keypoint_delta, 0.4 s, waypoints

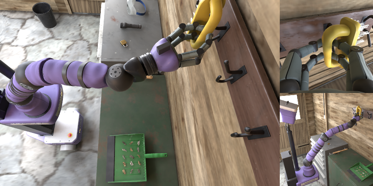R 199 299 298, 88 -27 38, -39 0 92, 9, tips 19 -12 144, 18 12 145, -18 16 145, -18 -12 145. Camera 950, 8 91 40, 100 -9 0

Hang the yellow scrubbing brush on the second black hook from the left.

R524518500496499507503499491t500529482i500458470m500457470r500544466
